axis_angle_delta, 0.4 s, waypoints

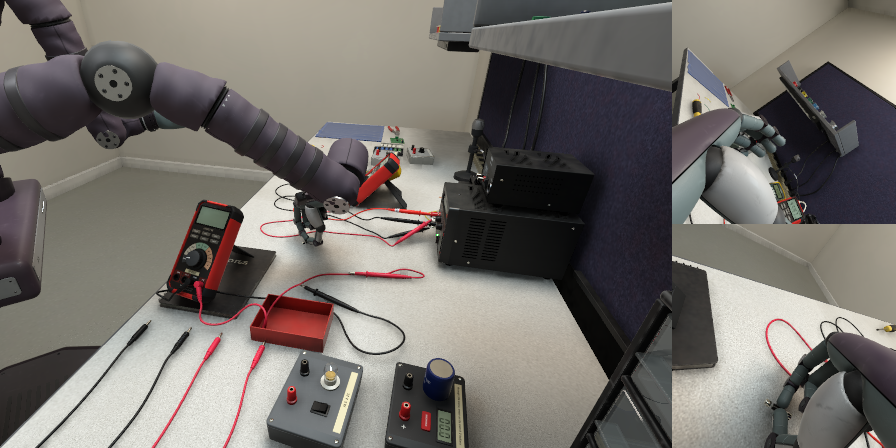R 684 -287 769, 0 0 -100, -4 100 0, 0, tips 17 31 121, 18 47 123, 7 37 68, -9 35 60, -22 34 54. L 594 60 1030, 61 -78 12, -78 -62 -6, 114, tips 15 24 137, 21 -109 141, 4 -109 141, -13 -110 136, -28 -111 118. Camera 324 -910 1206, 51 72 -47, 83 -56 3

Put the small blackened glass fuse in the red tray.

right position: -1.6 -3.6 5.2; rotation: 0.08 -0.36 0.93 2.0; thumb: 0.0 0.3 -0.1; index: 0.1 -0.4 -0.2; middle: 0.0 0.0 0.0; ring: 0.0 -0.1 0.0; little: 0.0 0.0 0.0
left position: 0.0 0.0 0.0; rotation: -0.73 -0.66 0.18 0.1
